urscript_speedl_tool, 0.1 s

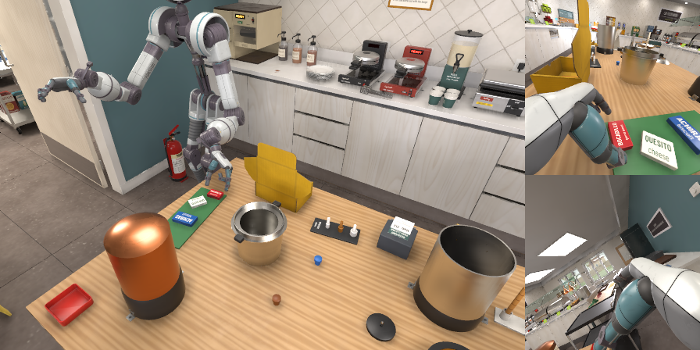R -848 522 1306, 44 27 -86, -79 -34 -51, 119, tips 21 -14 152, 30 130 154, 6 130 155. L -223 943 1244, -26 78 -57, -91 0 41, 58, tips 21 -5 153, 21 -112 155, 9 -54 93. Base. Camera 1000, 0 58 82, 100 0 0

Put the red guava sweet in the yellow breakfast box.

speedl(in_tool([0.000, 0.000, 0.000, 0.00, 0.00, 0.00]), a=5) # right
rq_move(0) # right
set_thumb([0.000, 0.000, 0.000]) # right
set_index([0.000, 0.000, 0.000]) # right
set_middle([0.000, 0.000, 0.000]) # right
speedl(in_tool([-0.004, -0.002, 0.024, 0.00, 0.00, 0.00]), a=5) # left
rq_move(132) # left
set_thumb([0.000, 0.000, 0.000]) # left
set_index([0.000, 0.000, 0.000]) # left
set_middle([0.000, 0.000, 0.000]) # left
set_base([0.000, 0.000, 0.00])
